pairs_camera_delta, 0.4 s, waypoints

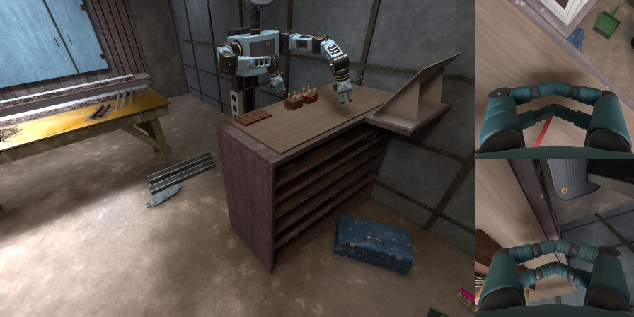R 262 -409 1372, 34 64 69, -32 -61 72, 0, tips 19 -3 109, 19 6 109, -19 5 110, -19 -5 110. L 579 -288 1150, 37 81 45, -29 56 -78, 0, tips 19 4 107, 19 -5 107, -19 -5 108, -19 5 108. Base. Camera 1403, -8 -82 -57

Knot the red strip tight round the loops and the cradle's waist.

R: position x=+9 y=+15 z=-5 rotation rx=-5.4 ry=+2.3 rz=-2.6 thumb thumb_x=+0 thumb_y=+14 thumb_z=-13 index index_x=+0 index_y=-21 index_z=-21 middle middle_x=+0 middle_y=-21 middle_z=-22 ring ring_x=+0 ring_y=+21 ring_z=-22 | L: position x=-25 y=+3 z=+40 rotation rx=+3.5 ry=-9.8 rz=+7.8 thumb thumb_x=+0 thumb_y=-11 thumb_z=-10 index index_x=+0 index_y=+17 index_z=-17 middle middle_x=+0 middle_y=+18 middle_z=-17 ring ring_x=+0 ring_y=-17 ring_z=-17 | base forward=+0 left=+0 turn_left=+0.0
